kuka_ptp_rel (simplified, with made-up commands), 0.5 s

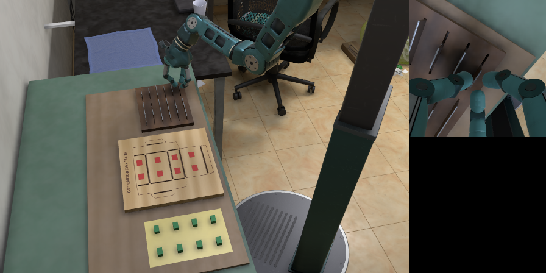R joints 16 16 82 33 -76 123, 513 -63 55, 0 0 -100, -77 -64 0, 15, tips 0 -16 152, 13 8 152, -13 8 152. Torso joints 766. Base. Camera -134 980 1016, 33 -62 -71, -89 -46 0

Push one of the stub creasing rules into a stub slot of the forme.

PTP_REL {A1 0.05, A2 0.09, A3 -2.59, A4 0.43, A5 2.06, A6 -1.49}
GRIP(13.9)
SET_thumb({thumb_x 0.0, thumb_y 1.5, thumb_z 0.0})
SET_index({index_x -1.0, index_y -0.8, index_z -0.1})
SET_middle({middle_x 1.0, middle_y -0.8, middle_z -0.1})
